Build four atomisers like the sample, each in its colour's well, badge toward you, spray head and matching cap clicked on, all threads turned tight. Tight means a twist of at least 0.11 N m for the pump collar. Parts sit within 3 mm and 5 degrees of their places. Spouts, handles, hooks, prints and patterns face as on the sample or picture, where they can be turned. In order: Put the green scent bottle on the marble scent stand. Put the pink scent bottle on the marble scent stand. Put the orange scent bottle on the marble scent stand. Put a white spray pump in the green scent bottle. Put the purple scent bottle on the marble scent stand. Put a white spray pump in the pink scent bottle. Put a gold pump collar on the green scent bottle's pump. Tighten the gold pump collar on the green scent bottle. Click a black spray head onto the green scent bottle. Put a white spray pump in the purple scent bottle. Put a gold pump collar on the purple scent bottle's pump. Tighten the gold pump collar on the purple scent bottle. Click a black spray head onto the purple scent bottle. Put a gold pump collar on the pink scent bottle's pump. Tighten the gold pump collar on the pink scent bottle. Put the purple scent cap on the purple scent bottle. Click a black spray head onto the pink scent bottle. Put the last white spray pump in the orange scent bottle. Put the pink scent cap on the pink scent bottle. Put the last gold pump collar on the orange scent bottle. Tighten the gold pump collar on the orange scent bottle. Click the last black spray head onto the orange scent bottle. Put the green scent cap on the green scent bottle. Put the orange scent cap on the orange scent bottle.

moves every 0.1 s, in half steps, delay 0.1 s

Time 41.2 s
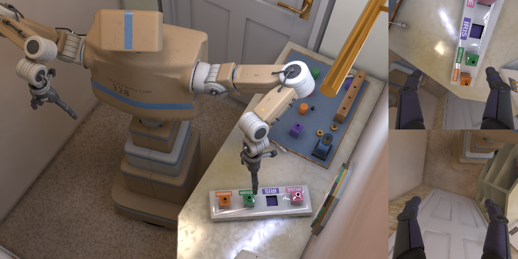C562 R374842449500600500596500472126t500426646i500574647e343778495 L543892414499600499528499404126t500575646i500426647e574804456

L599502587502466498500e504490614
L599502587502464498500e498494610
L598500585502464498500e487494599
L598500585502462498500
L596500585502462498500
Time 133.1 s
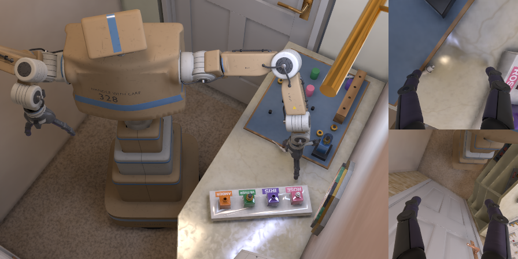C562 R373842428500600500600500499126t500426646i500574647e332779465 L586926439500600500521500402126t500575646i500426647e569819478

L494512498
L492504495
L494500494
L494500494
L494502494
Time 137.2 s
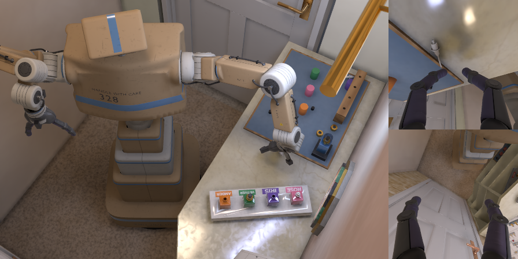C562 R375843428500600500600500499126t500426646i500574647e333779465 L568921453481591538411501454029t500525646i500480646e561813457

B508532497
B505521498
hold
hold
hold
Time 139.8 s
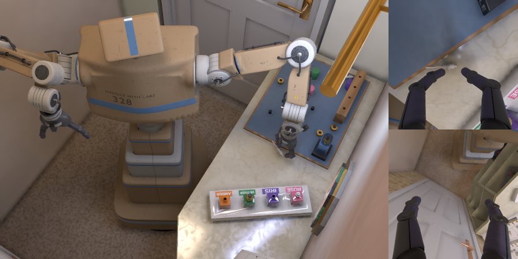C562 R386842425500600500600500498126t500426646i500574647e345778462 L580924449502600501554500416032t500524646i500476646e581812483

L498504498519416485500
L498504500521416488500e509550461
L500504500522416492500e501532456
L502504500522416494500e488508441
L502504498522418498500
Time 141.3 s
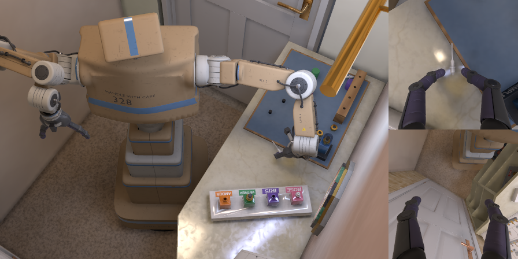C562 R386842425500600500600500498126t500426646i500574647e345778462 L580925448479591537587500550030t500524646i500477646e581826462

L496520504t500495500i500505500
L496526502t500495500i500505500
L498522502t500495500
L498518502t500495500i500505500
Lt500495500i500505500
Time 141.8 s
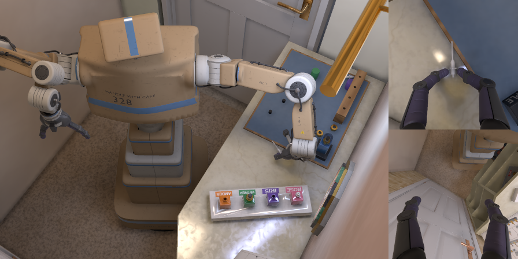C562 R386842425500600500600500498126t500426646i500574647e345778462 L580930449480591537587499549014t500515646i500484646e581828460

L498504500t500495500i500505500
Lt500499500i500501500
L498500500t500496498i500506498
L498486500t500492496i500510495
L496466500498502500500i500511495
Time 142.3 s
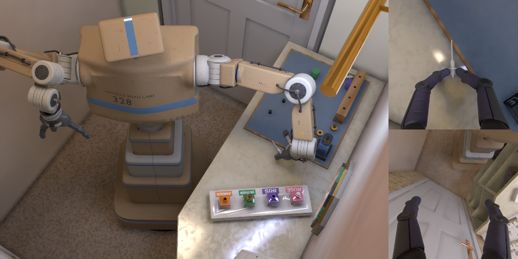C562 R386842425500600500600500498126t500426646i500574647e345779462 L580931449480591537587499549009t500512647i500487647e580828460

L493456492490508497500t500496498i500507497
L491452481481514491500i500505498e507466544
L486450467469524486500t500497499e504454552
L481450457461530483500e498444556
L478450449451536484500e493438565
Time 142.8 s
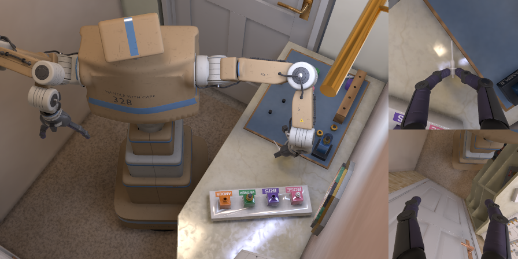C562 R386842425500600500600500498126t500426646i500574647e345779462 L579920444489596526592500539008t500512646i500487646e582821470

L478450443439542486500t500495498i500507497e490442583
L477450437431546491500t500494498i500508497e491456599
L478454439429548495500t500493497i500509496e489474601
L477456437426550501500t500492497i500510496e487488601
L480458439428548509500t500492496i500512495
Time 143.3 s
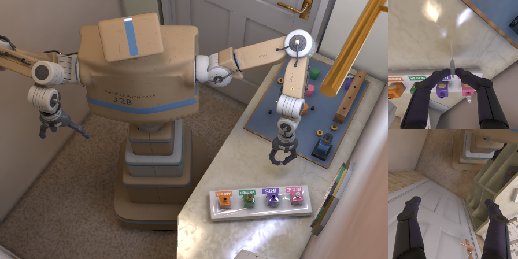C562 R386842425500600500600500498126t500426646i500574647e345778462 L573907427500596472600500501007t500511646i500488646e580809492

L483456435429548515500
L485452429427548521500
L485456427434546525500t500492497
L485468427446540524500
L486486439459528519500
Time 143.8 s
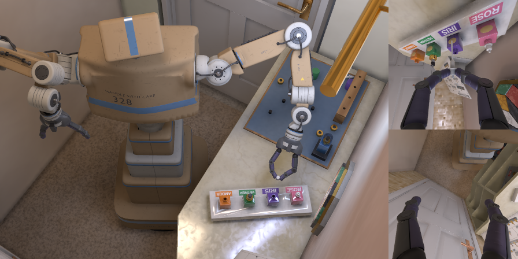C562 R386842426500600500600500498126t500426646i500574647e345779462 L568894407466560427591501458007t500511645i500488646e582819504

L487508463477516512500
L493518486490506505500t500493497i500511496
L496512498t500496499i500507498
L498504500498500500500t500497499i500505498
L498502502
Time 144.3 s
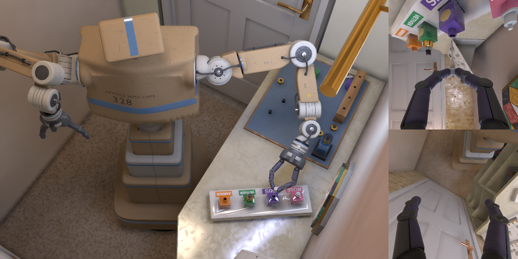C562 R386842425500600500600500498126t500426646i500574647e345779462 L565894398450541424584500446007t500511646i500487646e585830496

hold
L498504502
L500510500502498496500
L500522500504496496500
L498532502
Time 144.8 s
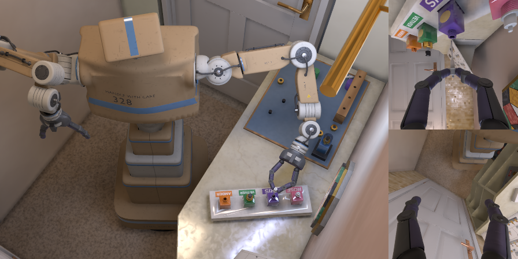C562 R386842425500600500600500498126t500426646i500574647e345779462 L565895398451541423584499446008t500512646i500487646e586830496

L498540502
L498542502
L498540502
L498534502
L498526502
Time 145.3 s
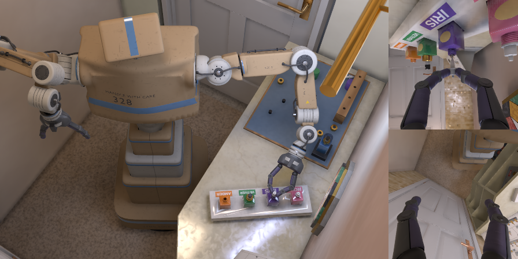C562 R386842425500600500600500498126t500426646i500574647e345779462 L566904398452543423585499447008t500512646i500487646e586835492

L498522502
L498518502
L498512502
L498508502
hold
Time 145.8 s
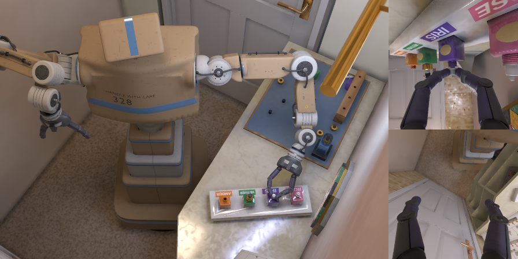C562 R386842425500600500600500498126t500426646i500574647e345779462 L566910398452543423585499447008t500512646i500487646e587837489

hold
L498498502t500497499i500504499
L498494502t500499500i500502500
L498476500t500501500i500499500
L498456502t500503500i500497500
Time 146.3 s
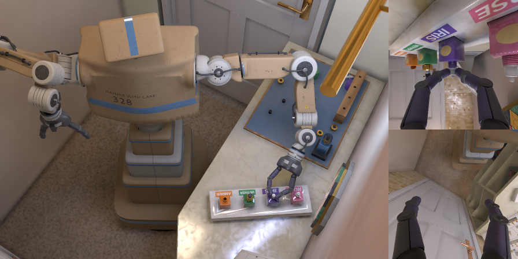C562 R386842425500600500600500498126t500426646i500574647e345779462 L566910398452543423585499447008t500512646i500487647e587837489

L501448508502500498500t500505500i500495500
L507444516504498498500t500517500i500484500
L520440531508490495500t500518500i500484500
L534440550515482491500
L549452573525476488500
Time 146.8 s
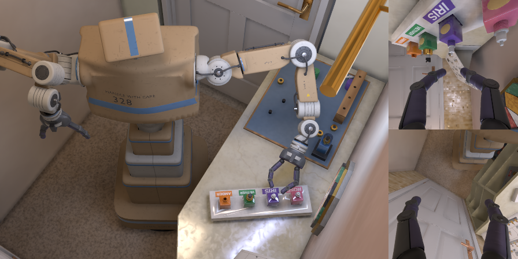C562 R386842425500600500600500498126t500426646i500574647e345779462 L568896401456546423587499450035t500526647i500475647e585827498

L563468590531470486500
L567484597535466485500e450422556
L571492599541462487500
L569498595543462491500
L571500597546458493500
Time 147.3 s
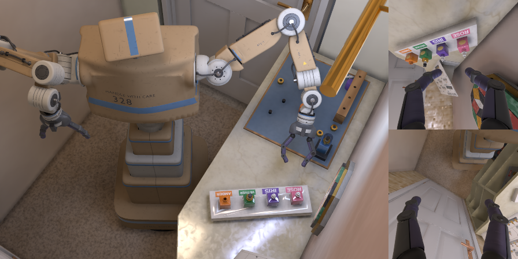C562 R386842426500600500600500498126t500426646i500574647e345779462 L585889424484572432597499477047t500532646i500469647e573806513

L571504597546458497500
L573510597548458500500
L573522595546458505500
L571536591545460507500
L564554584541462509500
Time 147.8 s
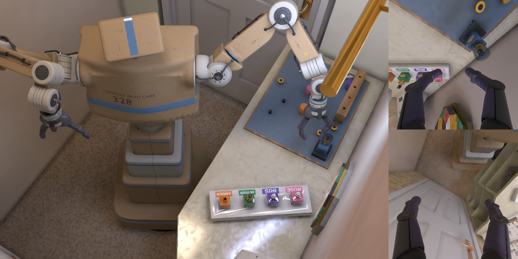C562 R386843425500600500600500498126t500426646i500574647e345779462 L605891450505594466599500515047t500532646i500469647e567794508

L558570574537466509500
L547584561531470510500
L531586542523476508500
L518578527514486505500
L509568515508494501500
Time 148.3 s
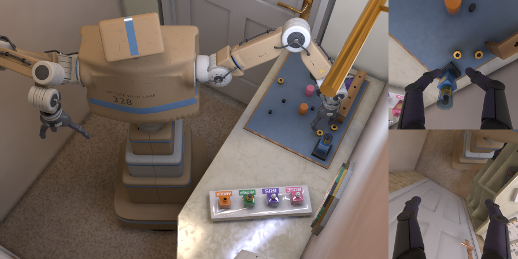C562 R386842425500600500600500498126t500426646i500574647e345779462 L619909468501600496590501543047t500532646i500469647e577804493

L503562510
L500554506
L500532502
L498512502
hold
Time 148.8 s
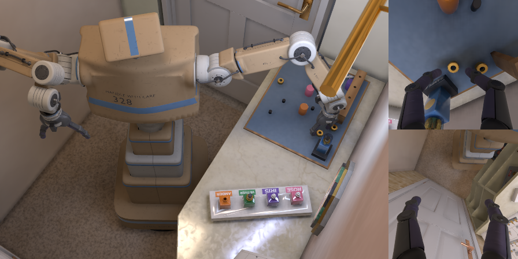C562 R386842425500600500600500498126t500426646i500574647e345779462 L621924471500600500589500545047t500532646i500469647e582815490

hold
L498504502t500494500i500505500
L498510502
L498518502i500505500
L498522502t500494500i500505500
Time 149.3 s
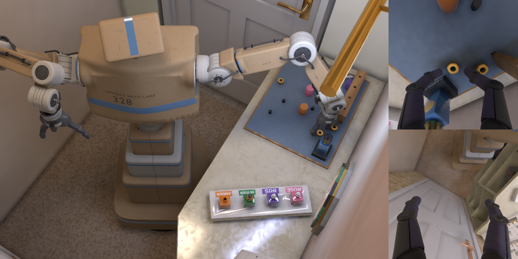C562 R386842425500600500600500498126t500426646i500574647e345779462 L620925471500600500589500545040t500528646i500472647e583815490

L498520502t500494500i500505500
L498514502t500494500i500505500
L498508502t500494500i500505500
Lt500494500i500505500
Lt500494500i500505500
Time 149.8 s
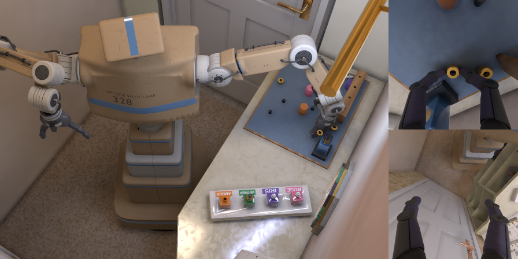C562 R386842425500600500600500498126t500426646i500574647e345779462 L620929471500600500589500545025t500520646i500478647e584819490

L498496500t500497499i500504499
L496478500t500495497i500509496
L496454500t500492496i500515494
L494438496500498500500i500514495
L487430489500494502500t500491497
